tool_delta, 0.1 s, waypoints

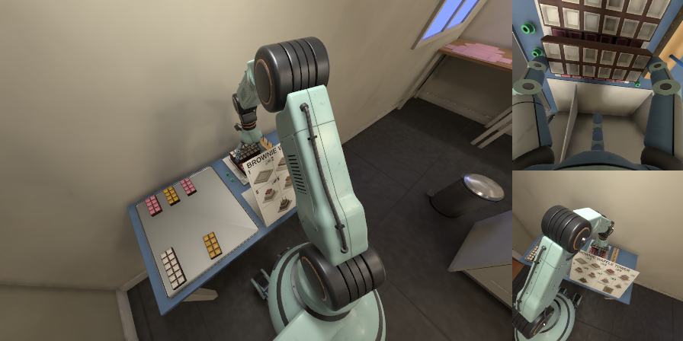R -9 593 533, 13 98 -14, 96 -9 26, 140, tips 0 -81 147, 70 41 147, -62 36 148. Base. Camera 700, 0 80 60, 100 0 0

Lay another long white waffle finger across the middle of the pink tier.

R502498513500500499497t500501501i499499500m499500500 B500500500
